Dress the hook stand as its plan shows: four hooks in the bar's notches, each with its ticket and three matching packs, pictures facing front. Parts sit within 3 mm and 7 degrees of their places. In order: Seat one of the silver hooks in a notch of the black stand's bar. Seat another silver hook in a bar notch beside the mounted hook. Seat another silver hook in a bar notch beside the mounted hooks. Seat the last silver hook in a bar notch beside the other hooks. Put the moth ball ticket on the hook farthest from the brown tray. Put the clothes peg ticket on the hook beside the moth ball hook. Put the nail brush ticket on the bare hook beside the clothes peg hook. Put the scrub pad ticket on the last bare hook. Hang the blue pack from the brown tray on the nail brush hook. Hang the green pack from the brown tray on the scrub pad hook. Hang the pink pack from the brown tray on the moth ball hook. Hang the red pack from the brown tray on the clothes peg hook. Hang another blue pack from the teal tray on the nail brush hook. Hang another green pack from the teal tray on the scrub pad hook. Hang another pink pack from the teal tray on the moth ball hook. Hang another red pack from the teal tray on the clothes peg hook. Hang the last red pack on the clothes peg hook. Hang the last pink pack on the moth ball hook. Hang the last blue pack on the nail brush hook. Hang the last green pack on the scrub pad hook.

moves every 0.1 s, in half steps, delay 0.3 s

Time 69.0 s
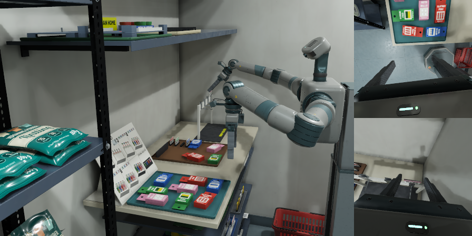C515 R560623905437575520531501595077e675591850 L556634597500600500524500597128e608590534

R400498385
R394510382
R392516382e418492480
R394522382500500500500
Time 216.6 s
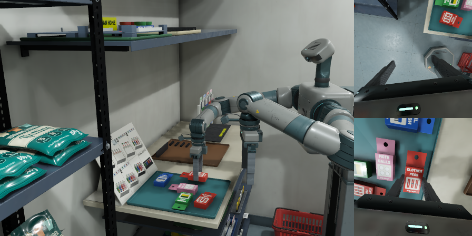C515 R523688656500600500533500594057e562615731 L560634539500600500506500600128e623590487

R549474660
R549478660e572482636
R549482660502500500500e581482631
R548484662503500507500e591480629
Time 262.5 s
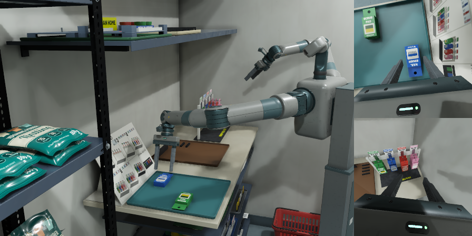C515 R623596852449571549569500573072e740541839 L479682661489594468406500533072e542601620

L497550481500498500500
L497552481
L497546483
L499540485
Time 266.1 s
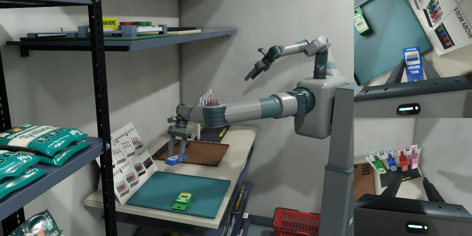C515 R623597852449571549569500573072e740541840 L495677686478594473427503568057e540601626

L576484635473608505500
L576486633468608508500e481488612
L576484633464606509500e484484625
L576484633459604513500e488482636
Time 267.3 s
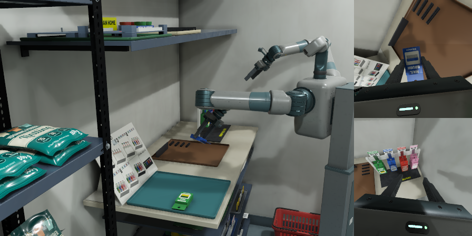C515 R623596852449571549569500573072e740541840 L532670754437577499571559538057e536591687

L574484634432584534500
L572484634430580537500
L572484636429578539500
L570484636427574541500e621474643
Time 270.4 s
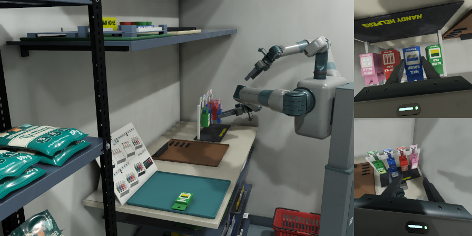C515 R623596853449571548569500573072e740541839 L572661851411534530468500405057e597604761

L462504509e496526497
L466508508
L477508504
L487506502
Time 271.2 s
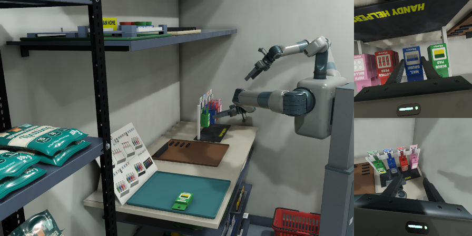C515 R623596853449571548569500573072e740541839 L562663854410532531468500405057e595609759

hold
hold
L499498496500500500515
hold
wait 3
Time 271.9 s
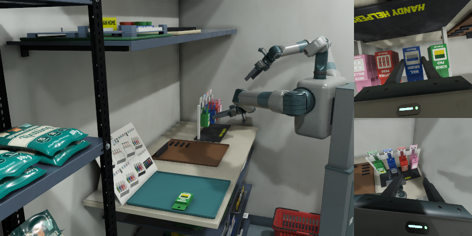C515 R623596853449571548569500573072e740541839 L562664855410532531468500405073e596610759

hold
L525496488
L546498474
L550498442
L534502407500500498500
L504504372502500490500
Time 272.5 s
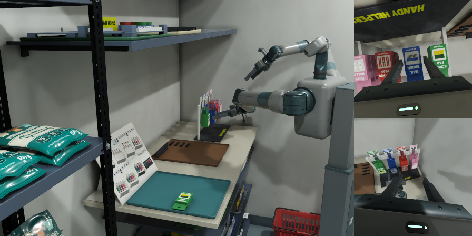C515 R623596853449571548569500573072e740541839 L565664853410532531467500405072e595609759

L484510350504502480500e371474420
L468512337508502469500e355474397
L465516332512500458500
L463514332516498450500
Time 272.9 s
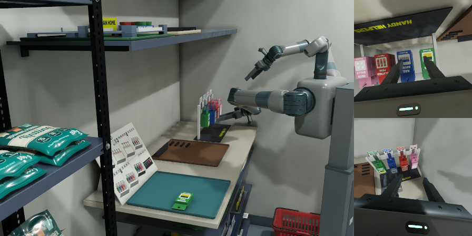C515 R623596853449571548569500573072e740541839 L569665837412535532466502406072e582606752

L463516332517494444500
L463516332517492442500
L463516332518490440500
L463516332516488440500e398506289
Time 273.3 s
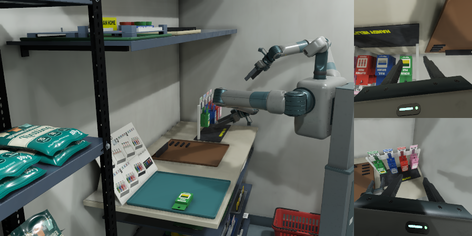C515 R623596852449571548569500573072e740541839 L563668811424553536468518407072e557604730

L463516332516486440500e416502278
L463516332514484439500e436504268
L463514332512482439500e456500260
L463512332508482438500
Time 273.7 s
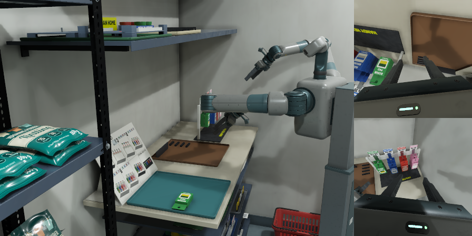C515 R623596852449571548569500573072e740541839 L557670785442572539482535408072e539605697

L463512332506480438500
L463512332503480440500
L465510332501478439500
L464508334499478441500
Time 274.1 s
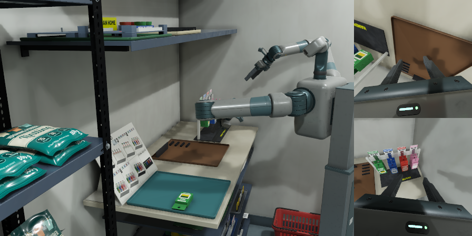C515 R623596852449571548569500573072e740541839 L550673758465586538504542409072e534604658

L464508334497478440500
L462506336494476444500
L460506336493474450500
L458504337493470460500
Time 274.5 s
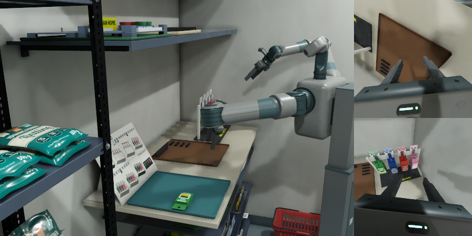C515 R623596852449571548569500573072e740541839 L545675734487593536525538411072e538603631

L455506339494468468500
L454506338494464477500
L452506338495464483500
L452506338494462487500
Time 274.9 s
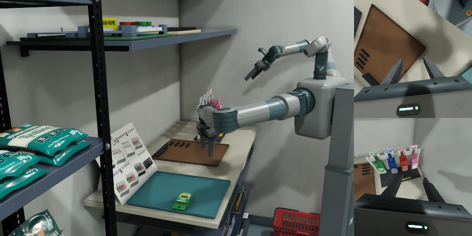C515 R623596852449571548569500573072e740541839 L537676705509594532550524417072e553601601

L452506338494462487500
Re494500501 L450506338494462487500e570492432
L450506338494462487500
L450506338494462487500
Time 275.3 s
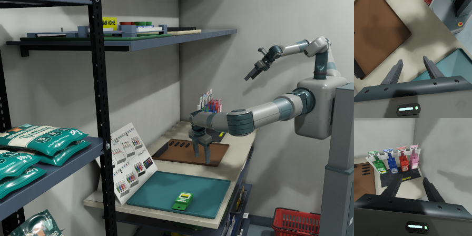C515 R623596852449571549569500573072e740541839 L530678682511594532566518427072e562599589

L450506338494462489500
L450506338494462489500
L450506338494464489500
L449506340494468489500e521500484
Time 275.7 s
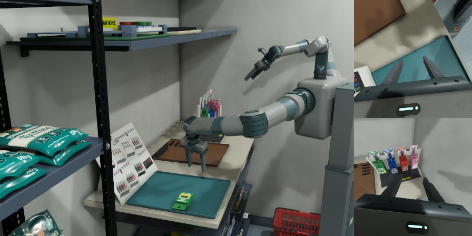C515 R623596852449571549569500573072e740541840 L521679656512594532581510442072e574597579

L449506340496472491500e510506492
L450506346497478495500
L454506355496484497500
L462504379
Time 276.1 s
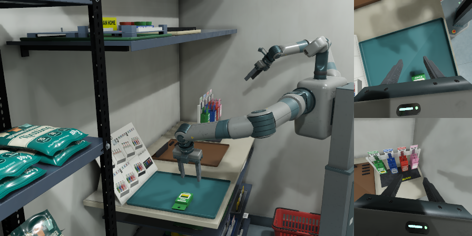C515 R623596852449571549569500573072e740541840 L513680630512594532591503459072e580596574

L471502407
L483500442
hold
hold
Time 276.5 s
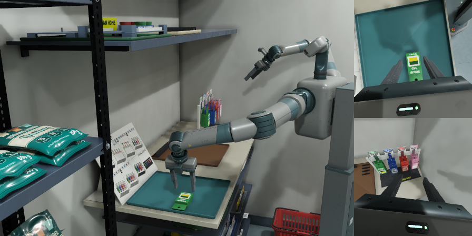C515 R623596852449571549569500573072e740541840 L505681607511594533594500467072e580597574

hold
hold
hold
hold
L504498503
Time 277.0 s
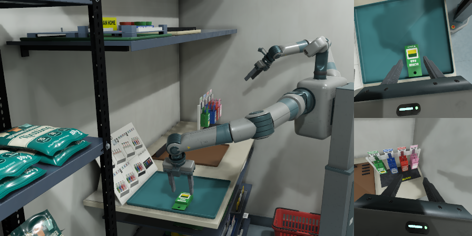C515 R623596852449571549569500573072e740541840 L503682602511594532594500467072e578597575

L503496505
hold
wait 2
L505520507
L508540514500500498500
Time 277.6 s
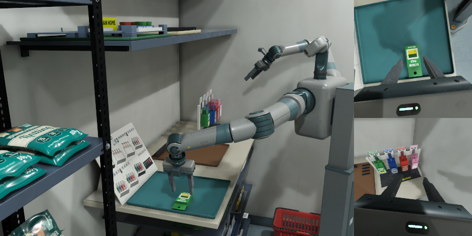C515 R623596852449571549569500573072e740541840 L503682603511594532594500467072e579597575

L509552518
L509552518
L507546516
L508538514
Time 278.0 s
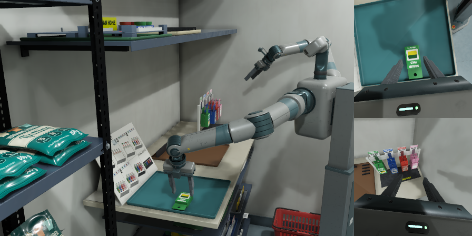C515 R623596852449571549569500573072e740541840 L504687604512594532594500467072e577597576

L506524509
hold
hold
L504498501500500502497
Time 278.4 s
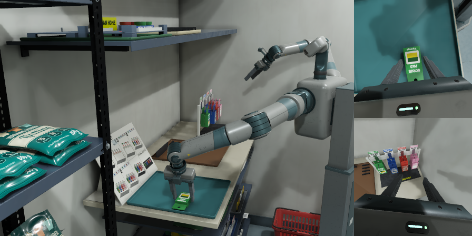C515 R623596852449571549569500573072e740541840 L504694607512594532594499467072e575598578

hold
L502498500500500500497
L502498500500500500497
L502498500500500500497
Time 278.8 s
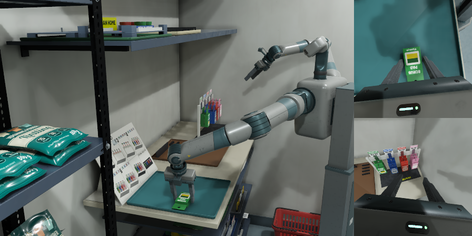C515 R623596852449571549569500573072e740541840 L505694607511594532594500467069e575598578

L502498500500500500497
L502496498500500500497
L502496498500500500497
L502496500500500500497
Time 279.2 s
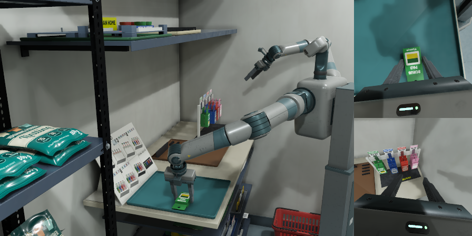C515 R623596852449571549569500573072e740541840 L505694607511594532594500467063e575598578

L502498500500500500497
L504498501500500500497
hold
hold
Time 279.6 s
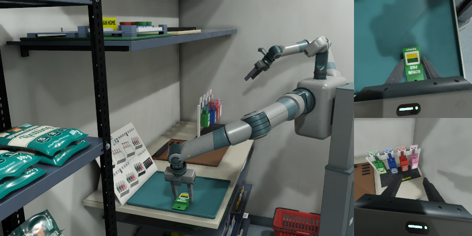C515 R623596852449571549569500573072e740541840 L505694607512594532594500467058e575598578

L502498500500500500497
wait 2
L502472500
L505446505
L514430533
L524432568502502502500
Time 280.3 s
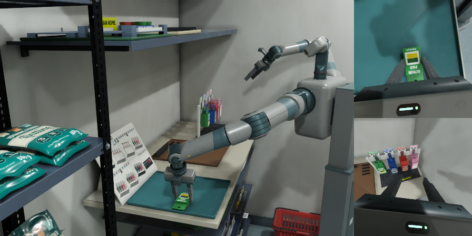C515 R623596852449571549569500573072e740541840 L505694607512594532594499467057e575598578

L536444609502506502500e517498487
L544456635501512504500
L548466652503520507500
L551472658504526509500
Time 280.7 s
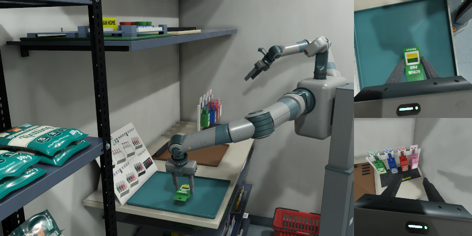C515 R623596852449571549569500573072e740541840 L507684615511594532594500466057e579596575

L553476661506532511500
L554478663506538511500
L554480663506542513500
L554480663506544513500
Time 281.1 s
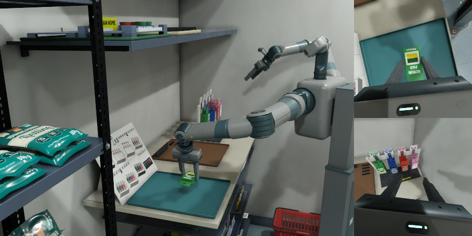C515 R623596852449571549569500573072e740541839 L515679640511594531589505455057e578596575

L552482663508544514500
L554482663508544514500
L554484663508542514500
L554484663507542516500
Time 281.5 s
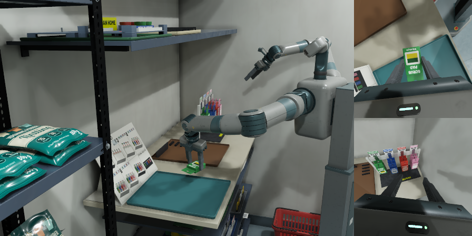C515 R623596852449571549569500573072e740541839 L522677663511594531577512438057e573597580

L552484663507542518500e420510591
L550484662506540522500e420506599
L548484662506536532500e423500605
L544486663508532542500e430506613
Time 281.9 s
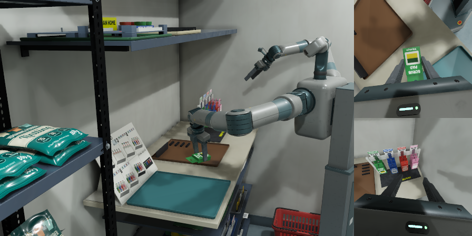C515 R623596852449571549569500573072e740541839 L530675689511594532559519422057e561599590

L542484665508530554500e429506625
L540484664507528560500
L540482664506526564500
L539482666504524566500
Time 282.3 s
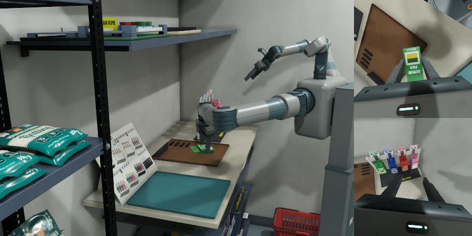C515 R623596852449571549569500573072e740541839 L538673719497594533534532412057e546600612

L539480666500522565500
L539480666497522567500e463514735
L538478664494520566500
L540478662489518567500
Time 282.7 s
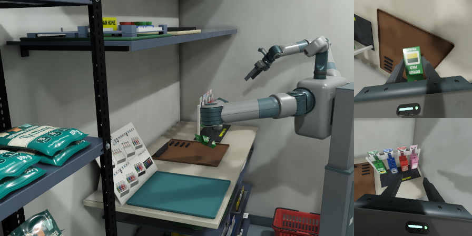C515 R623596852449571549569500572072e740541839 L544670745470588537508541409057e536603641

L541476660487516567500
L541478660483514568500
L541478659481512568500
L541476659479510567500
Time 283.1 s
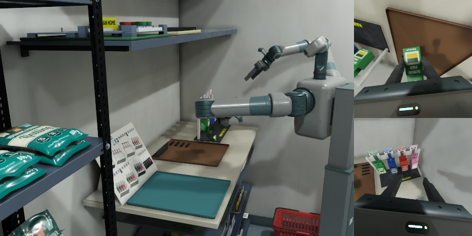C515 R623596852449571549569500572072e740541839 L549668769447576537487536408057e534604671

L543476657480506563500e620494714
L544476655481502559500e632498694
L543478649487498548500e633504666
L540482640491498537500e625510634
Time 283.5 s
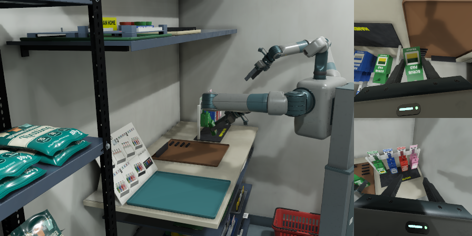C515 R623596853449571549569500572072e740541839 L555665795425556535470518406057e545604710

L533486616494498523500
L524490588
L513494551
hold
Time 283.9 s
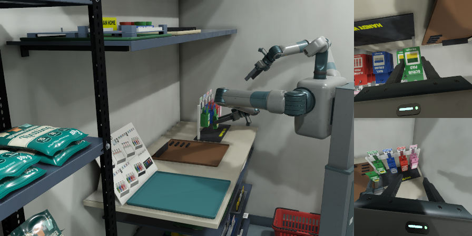C515 R623596853449571549569500572072e740541839 L563662819412537531468502405057e566604739

hold
hold
hold
L500498498
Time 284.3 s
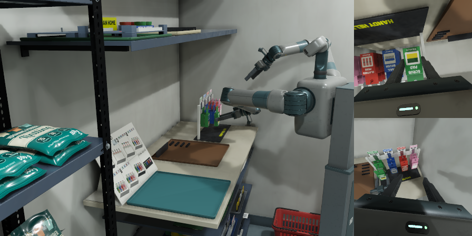C515 R623596852449571548569500573072e740541839 L565661829411534530468500405057e576605748

L492498498502500500500
L477500502504500503500
L462502505
L456502508
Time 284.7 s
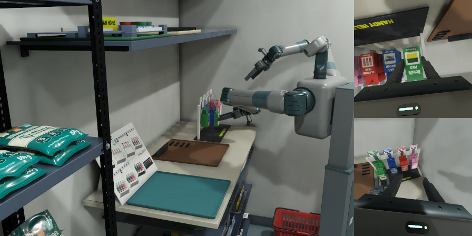C515 R623596853449571548569500573072e740541839 L565661829411534530468500405057e575605748

L458502508502500502500
L462506507
L472510507
L483510503
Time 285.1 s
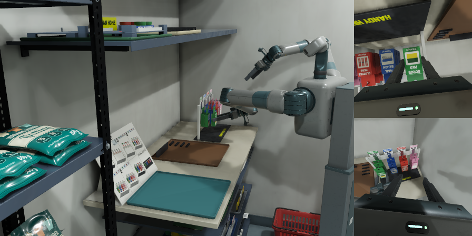C515 R623596852449571548569500573072e740541839 L559662830411533530468501405057e574605746

hold
L498502498
hold
hold
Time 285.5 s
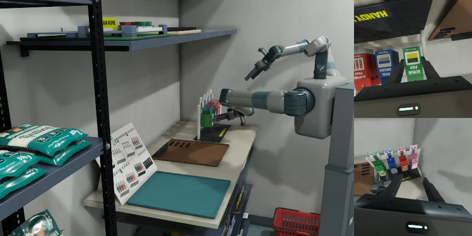C515 R623596853449571548569500573072e740541839 L555663832410532530468501405057e573606746

hold
hold
L499498494
hold
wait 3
